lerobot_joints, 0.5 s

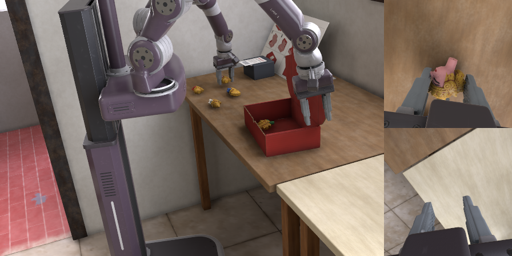R joints 21 31 18 92 5 32 -110, 486 -340 221, 13 -1 -99, 99 -7 13, 45. L joints 49 52 43 55 -15 27 69, 350 562 33, -3 14 -99, 97 25 1, 50. Torso joints 774. Base. Camera 122 -1425 754, 2 90 -43, 99 -8 -11
{"right_j1.pos": 21.0, "right_j2.pos": 30.8, "right_j3.pos": 18.4, "right_j4.pos": 91.6, "right_j5.pos": 4.5, "right_j6.pos": 31.9, "right_j7.pos": -110.4, "right_grip.pos": 48, "left_j1.pos": 49.0, "left_j2.pos": 51.7, "left_j3.pos": 42.6, "left_j4.pos": 54.6, "left_j5.pos": -15.0, "left_j6.pos": 26.6, "left_j7.pos": 68.9, "left_grip.pos": 53, "t1.pos": 773.9, "forward.pos": 0.0, "left.pos": 0.0, "turn_left.pos": 0.0}

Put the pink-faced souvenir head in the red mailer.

{"right_j1.pos": 21.0, "right_j2.pos": 30.8, "right_j3.pos": 18.4, "right_j4.pos": 91.5, "right_j5.pos": 4.5, "right_j6.pos": 32.0, "right_j7.pos": -110.4, "right_grip.pos": 48, "left_j1.pos": 49.0, "left_j2.pos": 47.3, "left_j3.pos": 42.7, "left_j4.pos": 57.4, "left_j5.pos": -14.2, "left_j6.pos": 28.4, "left_j7.pos": 68.1, "left_grip.pos": 43, "t1.pos": 773.8, "forward.pos": 0.0, "left.pos": 0.0, "turn_left.pos": 0.0}
